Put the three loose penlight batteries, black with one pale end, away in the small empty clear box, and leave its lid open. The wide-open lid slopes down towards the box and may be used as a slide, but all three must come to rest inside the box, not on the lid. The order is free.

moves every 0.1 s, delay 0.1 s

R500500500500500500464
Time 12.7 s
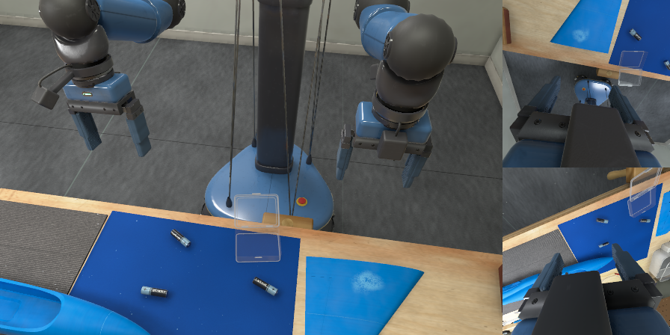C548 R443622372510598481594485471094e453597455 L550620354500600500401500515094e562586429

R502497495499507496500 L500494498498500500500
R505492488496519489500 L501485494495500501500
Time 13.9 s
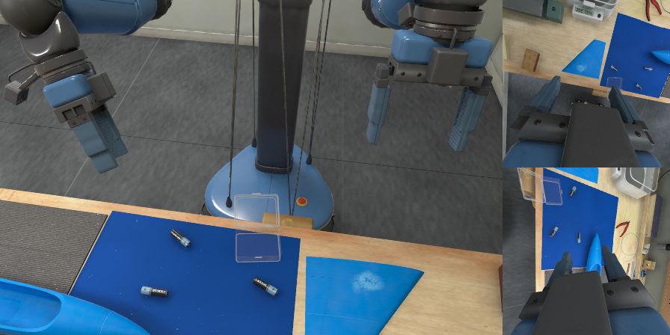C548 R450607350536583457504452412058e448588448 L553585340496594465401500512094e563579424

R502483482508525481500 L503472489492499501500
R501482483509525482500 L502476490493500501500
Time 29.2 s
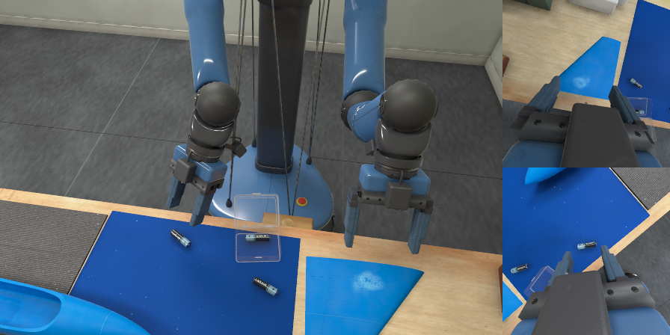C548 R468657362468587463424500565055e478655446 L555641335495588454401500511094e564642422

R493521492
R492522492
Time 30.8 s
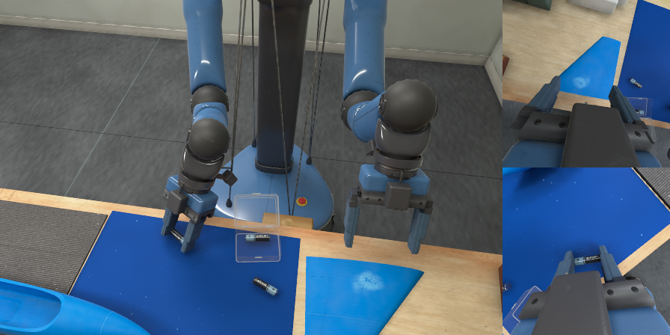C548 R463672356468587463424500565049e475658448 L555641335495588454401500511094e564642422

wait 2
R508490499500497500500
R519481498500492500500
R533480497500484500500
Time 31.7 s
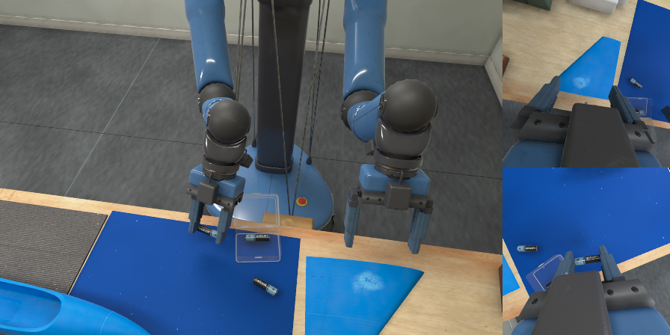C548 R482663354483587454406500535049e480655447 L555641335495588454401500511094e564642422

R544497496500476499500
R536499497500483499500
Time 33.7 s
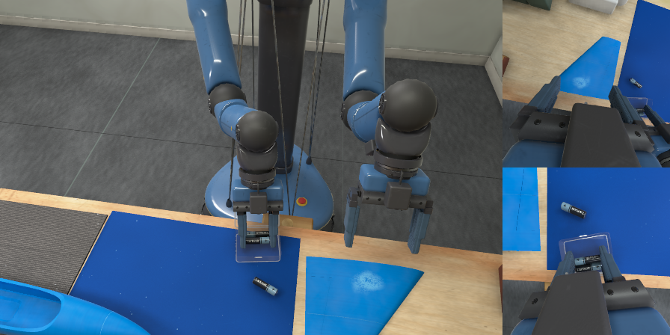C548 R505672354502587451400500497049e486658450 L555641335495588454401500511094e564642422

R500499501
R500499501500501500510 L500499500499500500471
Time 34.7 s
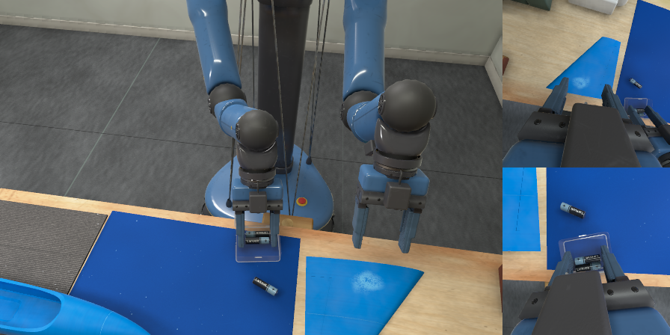C548 R505670354501587451400500498055e486658450 L554641335495588453401500511065e564642422

R489466501 L475503503499507500500
R477464503499501500500 L472505503499508500500
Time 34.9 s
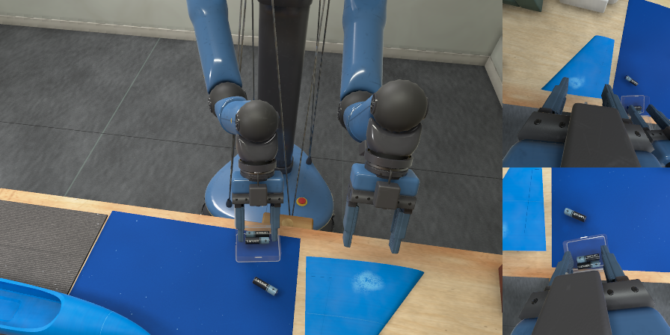C548 R504664354501587451400500497055e486656449 L549642335492588453401500517065e563643422

R467470505498502500500 L468507503498509500500
R460477505499503500500 L466509504498510501500
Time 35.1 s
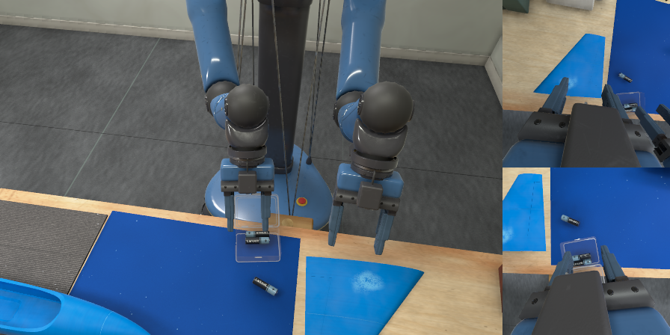C548 R498656355501587450400500498055e484654447 L543643336489587453403500523065e560643423

R456483506499503500500 L466511504499511501500
R455485506 L467512503499511500500
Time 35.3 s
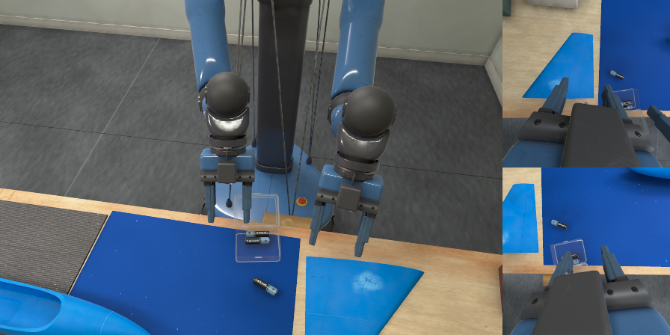C548 R486651356499586449400500501055e478654445 L533646337484587453405500533065e556646425

R455488506499502500500 L467513503498511500500
R454489506499502500500 L468514503498510501500
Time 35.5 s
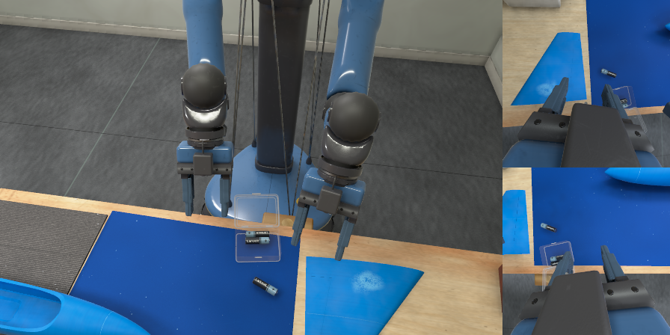C548 R478648357499586449400500502055e475654445 L527648337481586453408500539065e555646426

R457492506 L471514501499509501500
R461494506499501500500 L474514500499509501500
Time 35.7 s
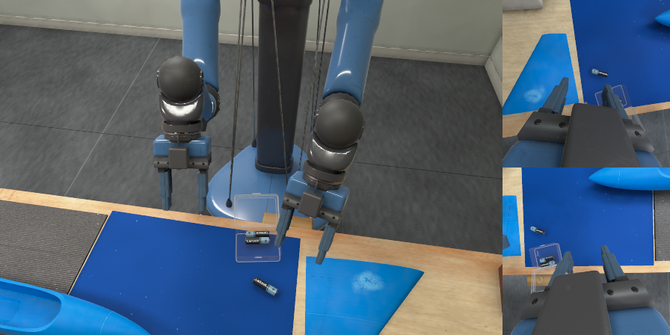C548 R468646359499585448400500503055e469654445 L521651338477586454411500545065e552648427

R468496504499502501500 L478513499499508501500
R477497503 L483512498499506501500
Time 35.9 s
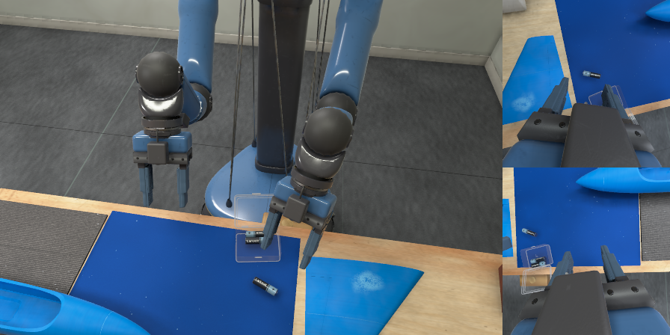C548 R460645360498585447400500504055e464654445 L515655338473585455414500551065e551648428

R488498502 L490506499499504501500
R497499501
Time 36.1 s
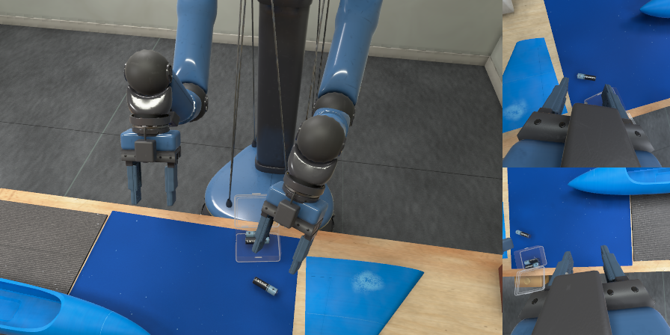C548 R455645360497585447400500505055e462654445 L511657337471585456416500555065e550648428

hold
hold
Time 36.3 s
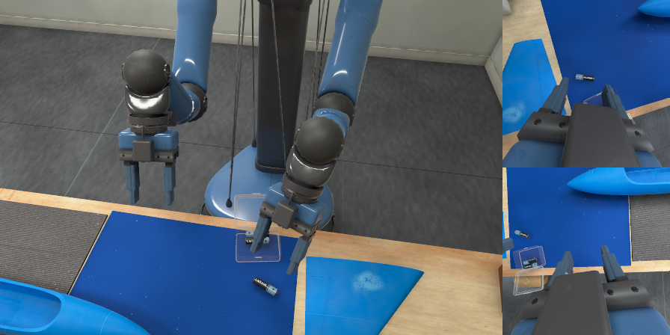C548 R455645360497585447400500505055e461654445 L511657337470585456417500555065e549649428

hold
hold
L497508496
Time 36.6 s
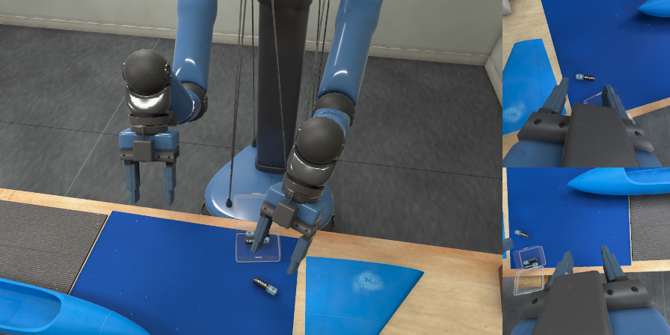C548 R455645360497585447400499505055e461654445 L511657337470585456417500555065e549649428

L495516492
L494521490
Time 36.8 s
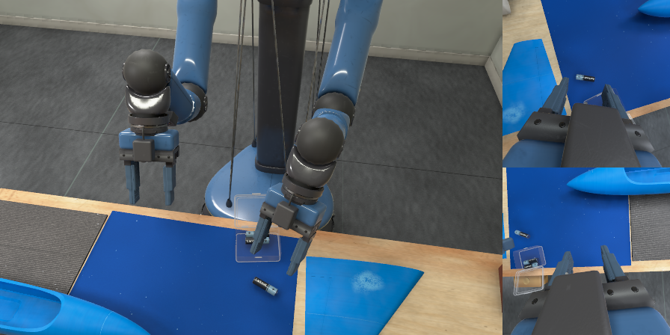C548 R455645360497585447400499505055e461654445 L511658336470585456417500555065e549649428

L493522490
L494520491
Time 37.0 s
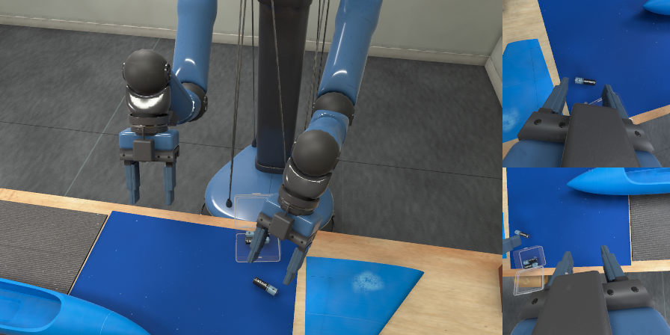C548 R455645360497585447400499505055e461654445 L509663334470585456417500555065e549648428

L495516492
L496512494
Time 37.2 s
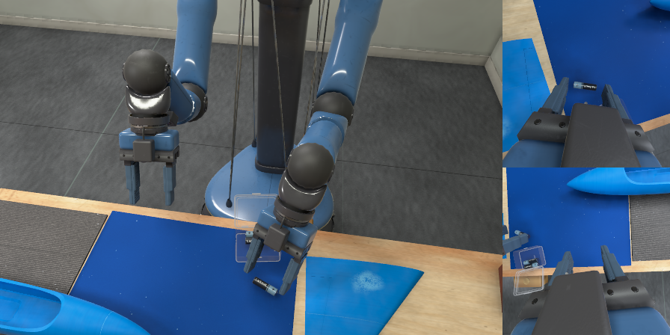C548 R455645360497585447400499505055e461654445 L508668332471585456417500555065e549648428

L497508496
hold
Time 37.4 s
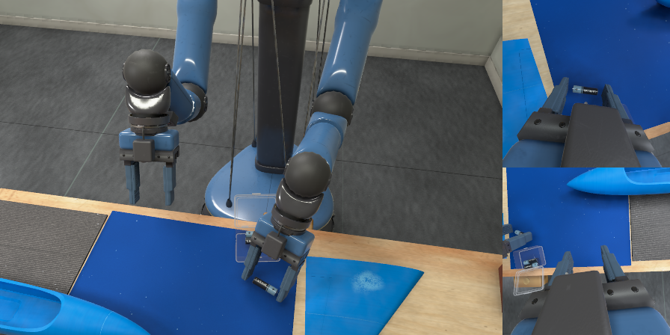C548 R455645360497585447400499505055e461654445 L507671330471585456417500555065e548647428

L500501500
hold
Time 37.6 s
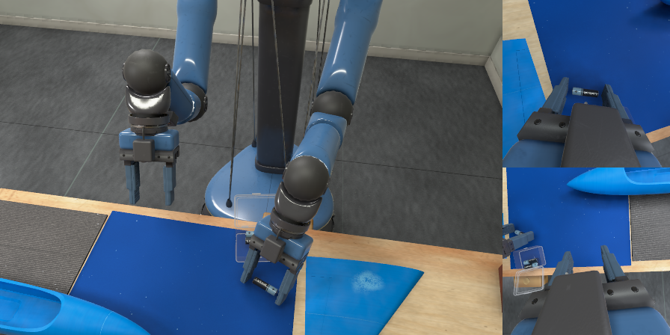C548 R455645360497585447400499505055e461654445 L507672330471585456417500555065e548647428

hold
hold
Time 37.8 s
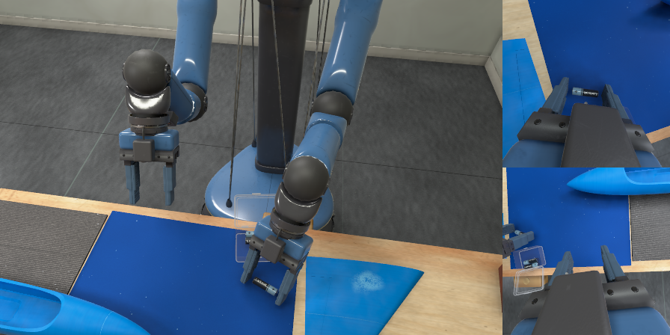C548 R455645360497585447400499505055e461654445 L507672330470585456417500555065e548647428

hold
L500499501500500500470
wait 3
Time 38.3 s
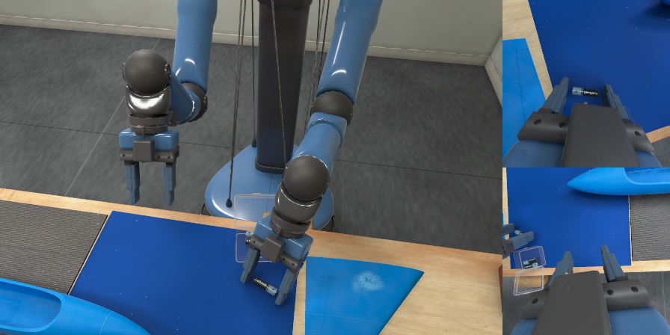C548 R455645360497585447400499505055e461654445 L507672330470585455417500555062e548647428

hold
hold
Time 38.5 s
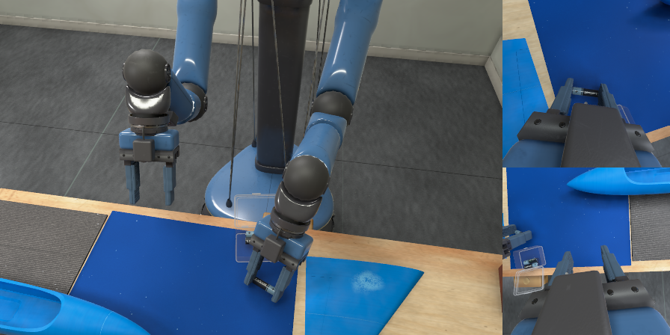C548 R455645360497585447400499505055e461654445 L507672330470585456417500555049e548647428

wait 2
L500489505500495500500
L499479511500490500500
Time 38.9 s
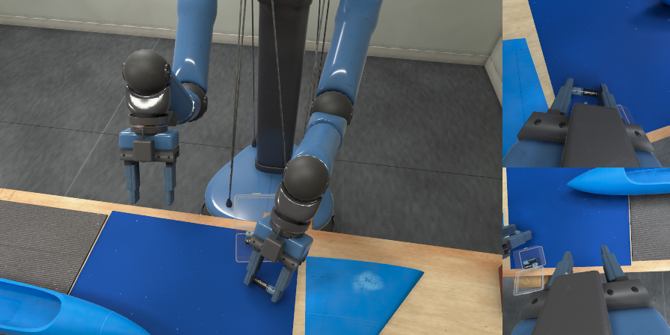C548 R455645360497585447400499505055e461654445 L507672330470585456417500555048e548647428

L498480515500486499500
L498487518501483499500
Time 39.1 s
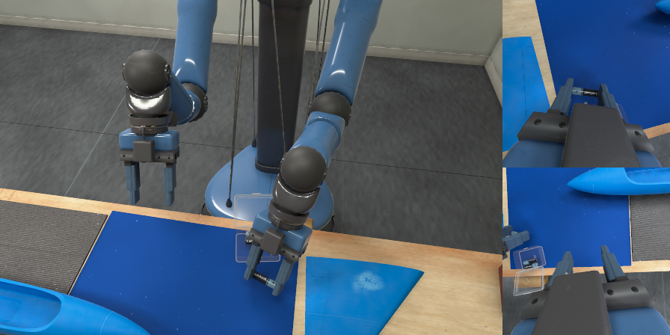C548 R455645360497585447400499505055e461654445 L507668332474584453413500549048e547648429

L498490518501482500500
L498492518500482500500
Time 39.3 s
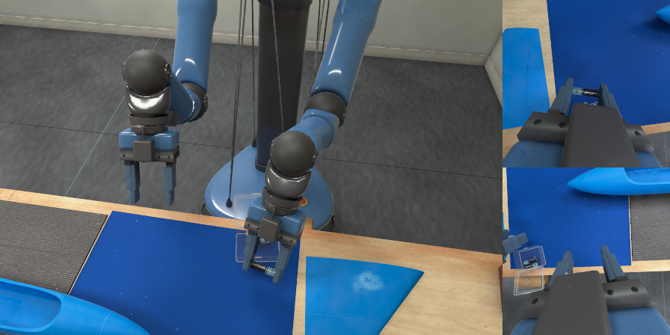C548 R455645360497585447400499505055e461654445 L506664336481585451407500537048e544650431

L499495519500481500500
L499496520500482500500
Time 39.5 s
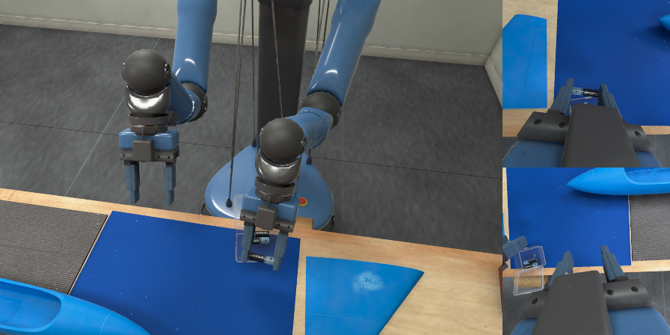C548 R455645360497585447400499505055e461654445 L506663340487585449403500524048e542652434

L498498522500484500500
L497501521500487500500
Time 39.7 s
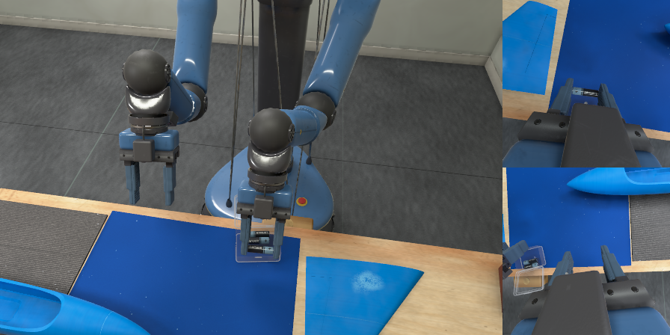C548 R455645360497585447400499505055e461654445 L506662344495585447400500510048e539654436

L499502513501493500500
L500501504
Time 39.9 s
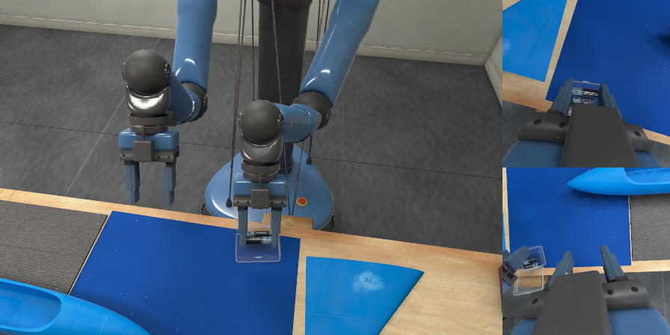C548 R455645360497585447400499505055e461654445 L505662349500585447400500499048e537656439

L500499500500500500500
hold
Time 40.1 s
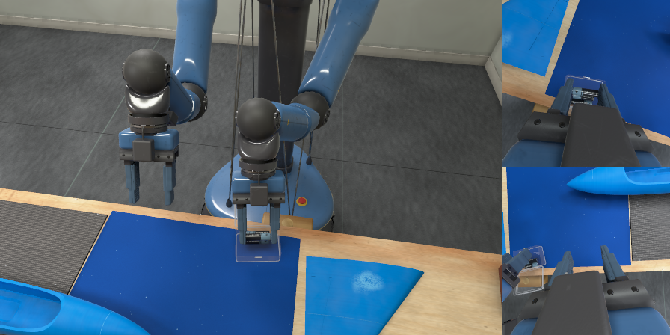C548 R455645360497585447400499505055e461654445 L505662350501585448400500498048e537656439

L500501500
L500506500
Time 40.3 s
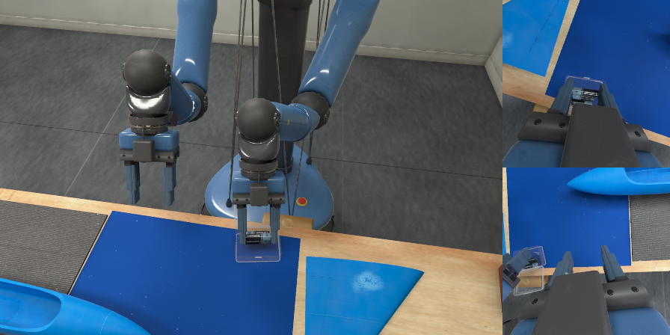C548 R455645360497585447400499505055e461654445 L505662350501585447400500497048e537656439

L500512500
L500515499
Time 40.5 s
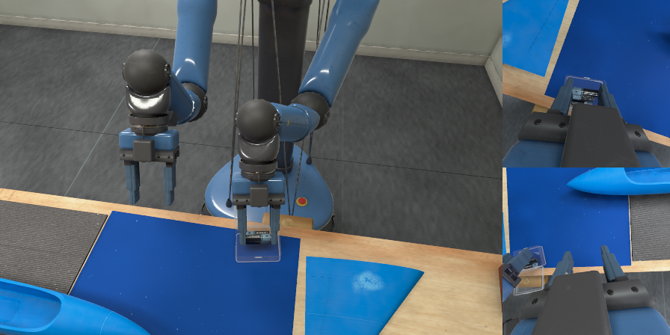C548 R455645360497585447400499505055e461654445 L505664350501585447400500498048e538657440

L500515500
L500513501
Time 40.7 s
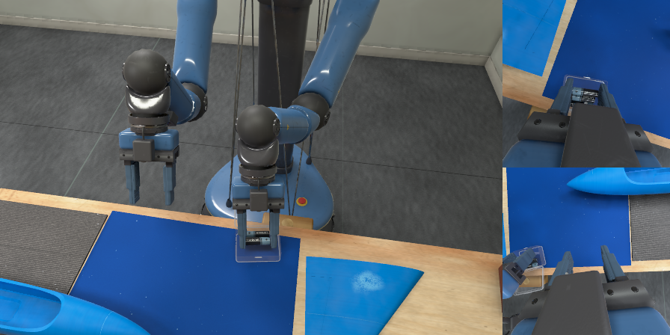C548 R455645360497585447400499505055e461654445 L505667350501585447400500498048e538658441

L499509500
L500505500
